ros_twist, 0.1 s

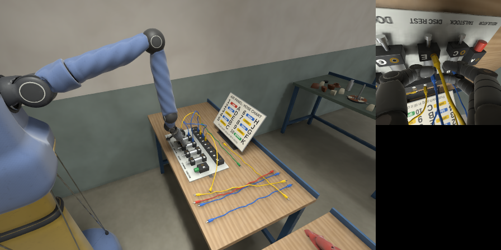R 152 -945 931, 29 -46 -84, 95 3 31, 17, tips 0 -20 159, 15 19 160, -15 19 160. Base. Camera -889 -530 1847, 75 -33 -57, -42 -91 -2

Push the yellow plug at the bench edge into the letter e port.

twist: {linear: {x: 0.000, y: 0.000, z: 0.000}, angular: {x: 0.00, y: 0.00, z: 0.00}}
gripper: {position: 0.011}
thumb: {thumb_x: 0.000, thumb_y: 0.041, thumb_z: 0.000}
index: {index_x: 0.000, index_y: -0.039, index_z: 0.001}
middle: {middle_x: 0.000, middle_y: -0.043, middle_z: 0.003}
cmd_vel: {linear: {x: 0.000, y: 0.000}, angular: {z: 0.00}}
